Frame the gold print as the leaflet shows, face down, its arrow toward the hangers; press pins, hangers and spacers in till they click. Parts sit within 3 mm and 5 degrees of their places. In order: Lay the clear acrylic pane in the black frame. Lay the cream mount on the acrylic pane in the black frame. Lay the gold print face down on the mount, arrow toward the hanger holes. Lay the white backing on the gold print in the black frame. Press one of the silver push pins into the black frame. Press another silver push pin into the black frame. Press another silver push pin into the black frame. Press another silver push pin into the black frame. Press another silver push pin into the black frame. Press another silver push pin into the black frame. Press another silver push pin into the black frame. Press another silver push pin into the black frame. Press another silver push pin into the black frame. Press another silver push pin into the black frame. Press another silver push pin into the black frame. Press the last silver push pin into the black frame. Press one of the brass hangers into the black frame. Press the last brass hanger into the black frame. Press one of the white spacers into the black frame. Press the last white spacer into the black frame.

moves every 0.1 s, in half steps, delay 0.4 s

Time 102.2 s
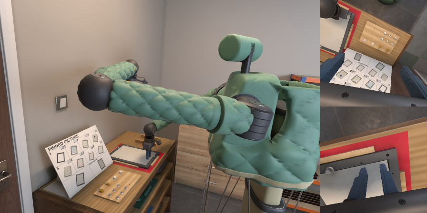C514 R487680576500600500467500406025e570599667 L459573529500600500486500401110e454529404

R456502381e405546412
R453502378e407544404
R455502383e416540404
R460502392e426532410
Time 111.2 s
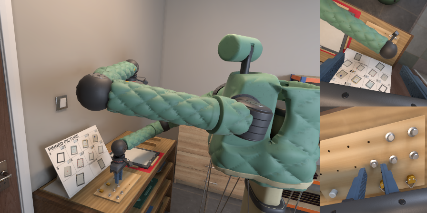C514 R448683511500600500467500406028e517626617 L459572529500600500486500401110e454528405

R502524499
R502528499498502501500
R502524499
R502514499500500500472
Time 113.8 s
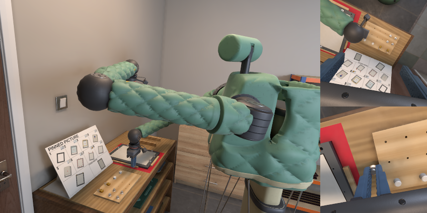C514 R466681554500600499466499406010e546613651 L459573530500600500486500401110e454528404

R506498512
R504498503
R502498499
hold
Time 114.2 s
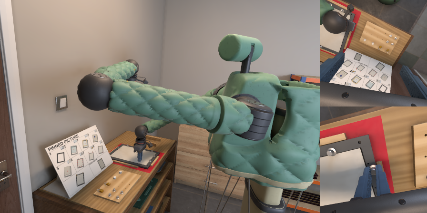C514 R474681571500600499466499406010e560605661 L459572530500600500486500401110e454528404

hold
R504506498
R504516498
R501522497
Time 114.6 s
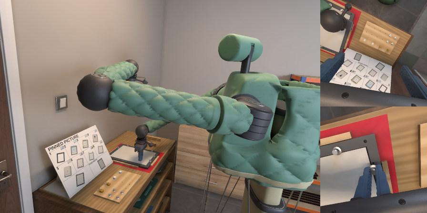C514 R475682573500600500466500406010e562605662 L459573529500600500486500401110e454528404

R501524497
R503524496
R504522498
R506520499
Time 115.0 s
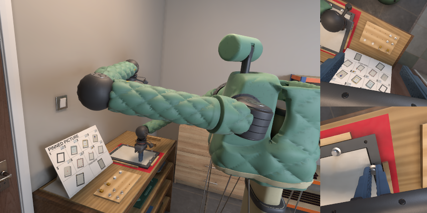C514 R475684574500600500466500406010e562605662 L459573530500600500486500401110e454528404

R506524499
hold
R508518498
hold
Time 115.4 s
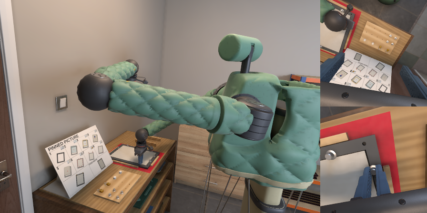C514 R475689573500600500466500406010e562607661 L459572530500600500486500401110e454528404

hold
R505506497
R502498499500500500515
R501496497
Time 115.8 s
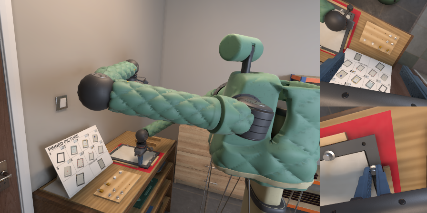C514 R475690574499600500466500406010e562608661 L459573529500600500486500401110e454529404

hold
hold
R504494498
R504482498
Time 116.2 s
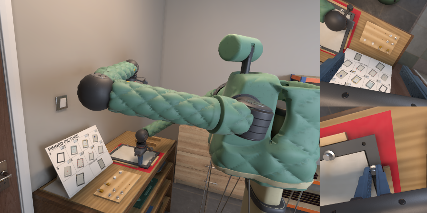C514 R475690574500600500466500406010e562608661 L459573530500600500486500401110e454529404

R502466495
R495452478e475492495
R489448454
R481468415
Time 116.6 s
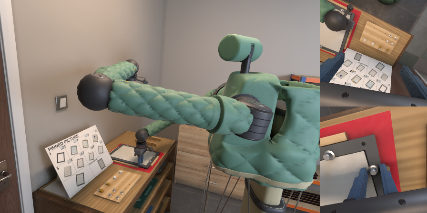C514 R475689573500600500466500406025e562608661 L459573530500600500486500401110e454528404

R474494385
R469504370e407556420
R470504372e407548415
R471504371
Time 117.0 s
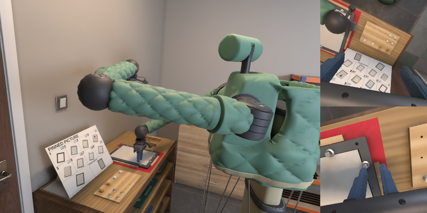C514 R473680567499600500466500406025e558606660 L459572530500600500486500401110e454528404

R472504368500500500503
R471502371
R471504375e422532398
R473504383
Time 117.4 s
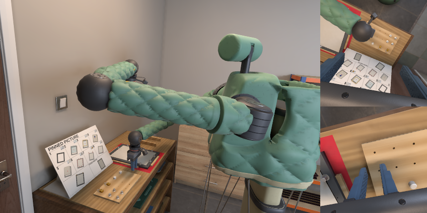C514 R466681539500600500466500406025e540617644 L459573529500600500486500401110e454528404

R478502397
R486502429
R492498459
R497498481
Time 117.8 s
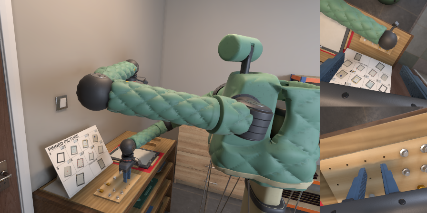C514 R459683511500600500466500406028e523627623 L459572530500600500486500401110e454528404

R501498493
R501498497
hold
hold
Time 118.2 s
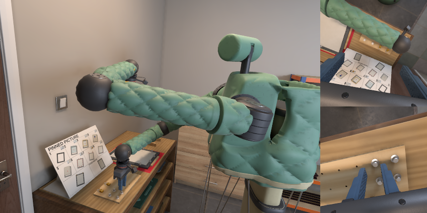C514 R456683497500600500466500406028e515631609 L459573529500600500486500401110e454528405

hold
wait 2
R503496501
hold
hold
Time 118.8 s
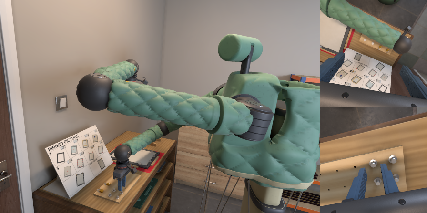C514 R456683496500600500466500406028e514631608 L459573529500600500486500401110e454528404

hold
R502506499
R504514498
R504522498
R502528499e502506495
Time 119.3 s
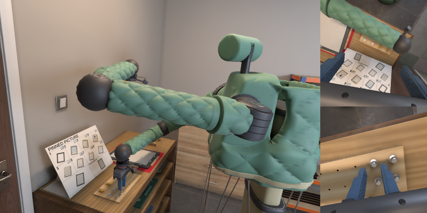C514 R456683497500600500466500406028e514631608 L459573529500600500486500401110e454528405

R502526499e500504496
R502516499500500500472
R504506498
hold
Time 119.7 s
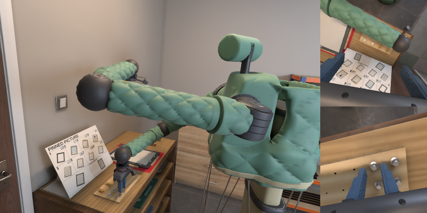C514 R456687496500600500466500406028e515632607 L459573529500600500486500401110e454528405

R502498499
R502496499
R502486499
R501470502
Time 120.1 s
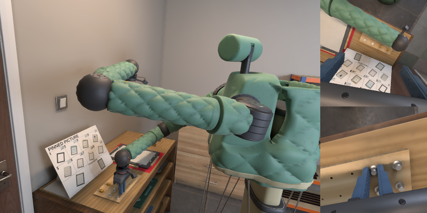C514 R456691496500600500466500406011e516633607 L459573529500600500486500401110e454528405

R501452511
R503440528
R504458563
R504482599e534470575
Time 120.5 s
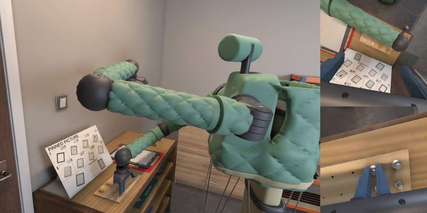C514 R456689497500600500466500406010e516633607 L459573529500600500486500401110e454528405

R505498619e547468586
R503500623e553470581
R504502622e556468577
R504500622
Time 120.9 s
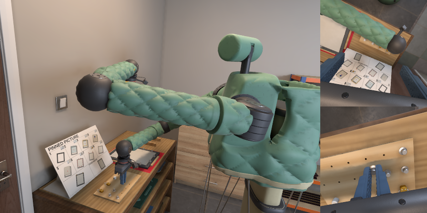C514 R456680507500600500466500406010e517629614 L459573529500600500486500401110e454528405

R504500617
R504500620
R503500623e555462559
R504500620e551460555
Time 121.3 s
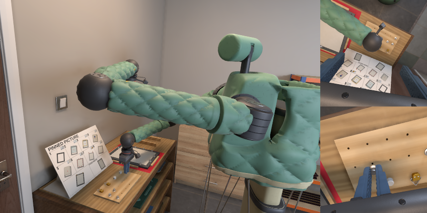C514 R457681534500600500466500406010e529621634 L459573530500600500486500401110e454528404

R504500604e544468542
R504500590e536474531
R502498560
R501498533
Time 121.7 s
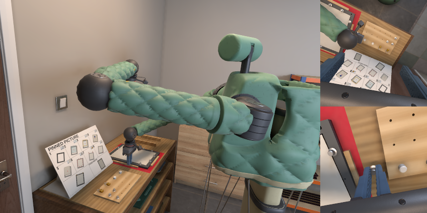C514 R457681561500600500466500406010e543613649 L459573529500600500486500401110e454528404

R501498511
R502496504
hold
hold
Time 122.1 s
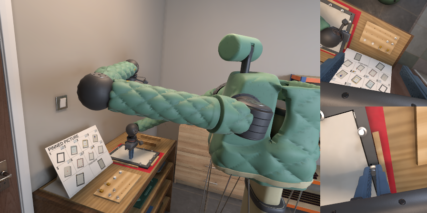C514 R457682579500600500466500406010e553606658 L459573530500600500486500401110e454528404

hold
hold
hold
hold
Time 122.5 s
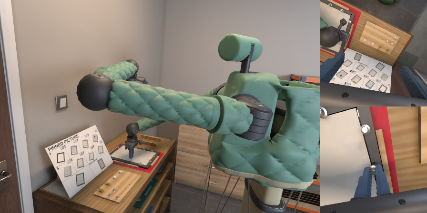C514 R457682580500600500466500406010e554605659 L459573529500600500486500401110e454528404

R500496496
hold
hold
hold
R503506496
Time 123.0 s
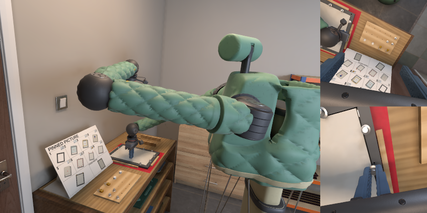C514 R457682580500600500466500406010e554605659 L459573530500600500486500401110e454528404

R503516496
R504524498
R504526498
R503524496
R504522495
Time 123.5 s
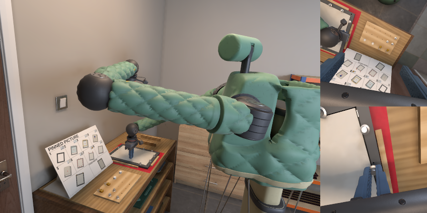C514 R457682580500600500466500406010e554606658 L459573530500600500486500401110e454528404

R505522497
R507522496
R507520496
hold
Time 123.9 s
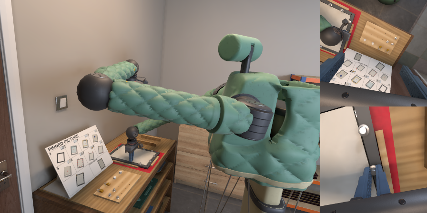C514 R457688580500600500466500406010e554608657 L459573530500600500486500401110e454528404

hold
R505508497
R503498496499500498515
R503496496
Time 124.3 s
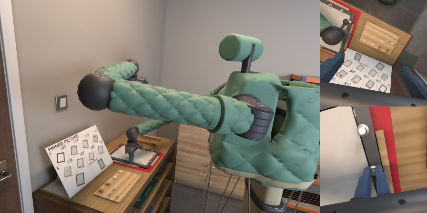C514 R458690580499600500466500406010e554609657 L459572529500600500486500401110e454528404

hold
hold
R502492499
R502480499
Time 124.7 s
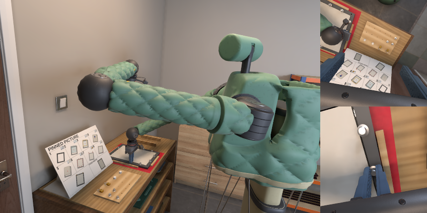C514 R458690580500600500466500406010e554609657 L459573530500600500486500401110e454529404

R502466495
R497452477
R492448450e459498483
R486468413e437518461
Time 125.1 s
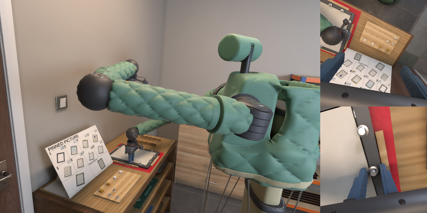C514 R458689580500600500466500406025e554609657 L459572529500600500486500401110e454528404

R482492383e423540439
R480504366e417550423
R478504367e419548418
R479504369e421544413
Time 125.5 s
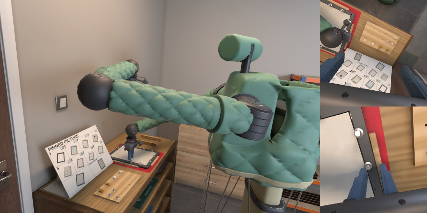C514 R457681574500600500466500406025e551607656 L459572530500600500486500401110e454528404

R480504371500500500503e424540409
R480504366e424538402
R481504368e429534397
R483504380e440528405
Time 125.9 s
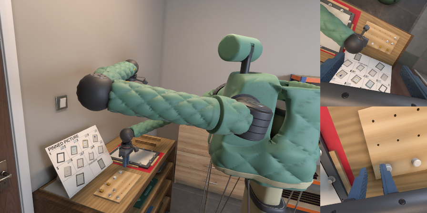C514 R452681547500600500466500406025e535616642 L459573529500600500486500401110e454528404

R485502397
R488500425
R494498458
R500498482
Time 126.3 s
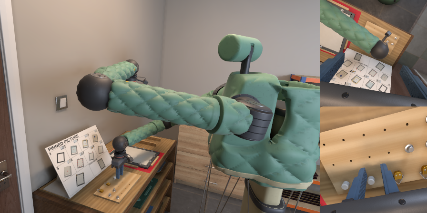C514 R447682518501600500466500406028e519624621 L459572530500600500486500401110e454528404

R503498492
hold
hold
hold
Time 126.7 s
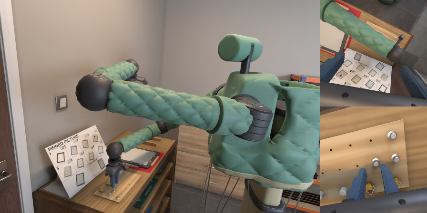C514 R444683501501600500466500406028e512627608 L459573529500600500486500401110e454528405

hold
hold
hold
R501498502
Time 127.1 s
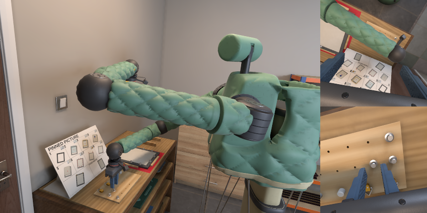C514 R444683500500600500466500406028e511628607 L459573529500600500486500401110e454528405

hold
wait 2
R504504498
R504512498
R504522498
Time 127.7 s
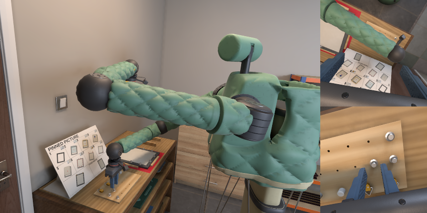C514 R444684501500600500466500406028e511628607 L459573529500600500486500401110e454528404

R502526499501500502500
R502524499
R504516498500500500472
R502506499
R502500499
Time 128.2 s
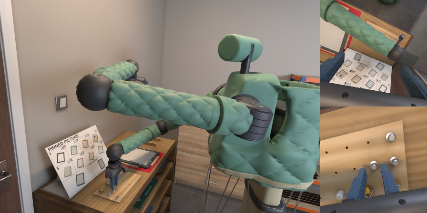C514 R444687501500600500466500406028e512629607 L459573529500600500486500401110e454528405

hold
R502494499
R502484499
R501470502e487484500
